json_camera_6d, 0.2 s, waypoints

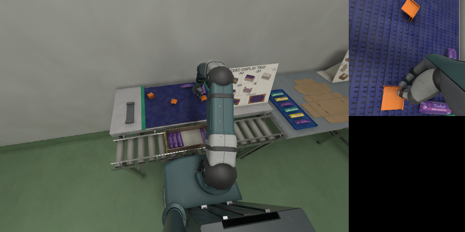R 212 -162 946, 54 65 54, -71 2 70, 0, tips 15 36 124, 20 51 125, 4 48 124. Base. Head -7 56. Camera 1610, 0 -56 -83
{"arm": {"position": [0.212, -0.162, 0.946], "rotation": [-0.444, 0.762, -0.471, -0.714, 0.017, 0.700], "gripper": 0.000, "thumb": [0.015, 0.036, 0.124], "index": [0.020, 0.051, 0.125], "middle": [0.004, 0.048, 0.124]}, "base": [0.000, 0.000, 0.000], "head": [-0.121, 0.976]}

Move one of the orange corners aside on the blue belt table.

{"arm": {"position": [0.212, -0.159, 0.950], "rotation": [-0.444, 0.789, -0.424, -0.714, -0.026, 0.699], "gripper": 0.001, "thumb": [0.016, 0.044, 0.121], "index": [0.020, 0.046, 0.123], "middle": [0.005, 0.046, 0.124]}, "base": [0.000, 0.000, 0.000], "head": [-0.121, 0.976]}
